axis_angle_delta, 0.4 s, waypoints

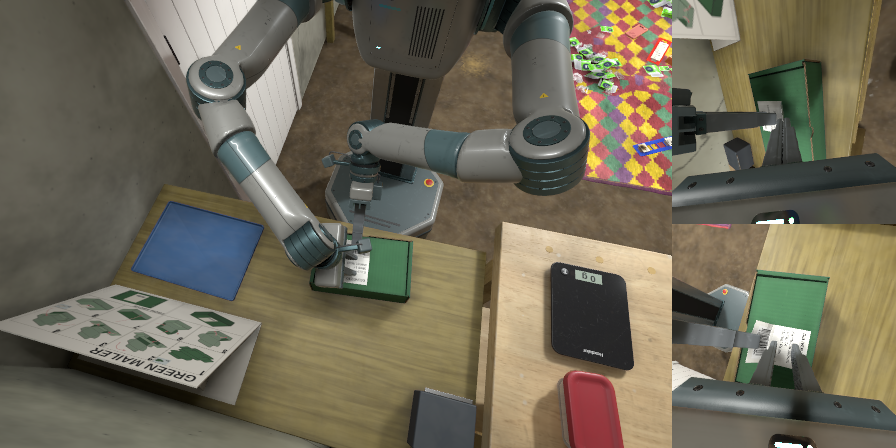R 645 26 94, -25 23 -94, 95 23 -20, 27. L 586 22 106, 60 12 -79, -78 -15 -61, 0. Base. Camera 897 99 896, -39 -16 -91, -32 95 -3

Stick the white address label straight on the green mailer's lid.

right position: 0.0 0.0 -1.3; rotation: -0.48 0.87 0.09 0.1
left position: 0.0 0.1 0.0; gripper: 1.7
base: 0.0 0.0 0.0
